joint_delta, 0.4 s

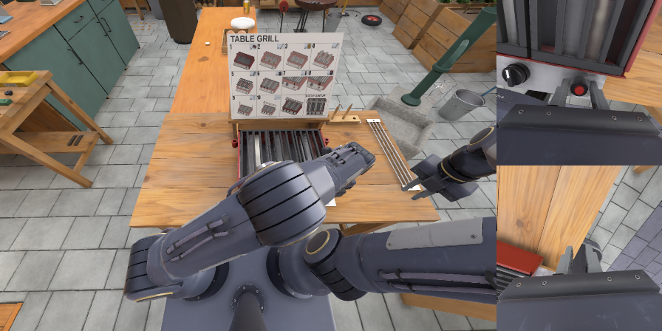R joints 43 -4 -7 106 -15 63 15, 242 -501 1012, 0 0 -100, -86 -50 0, 22. L joints -79 68 -25 71 17 63 61, 282 -275 913, 0 0 -100, 11 -99 0, 37. Torso joints 504. Base. Camera 40 -4 1504, 53 -1 -85, -2 -100 0

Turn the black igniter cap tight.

L500501500500500500500488 B500500500
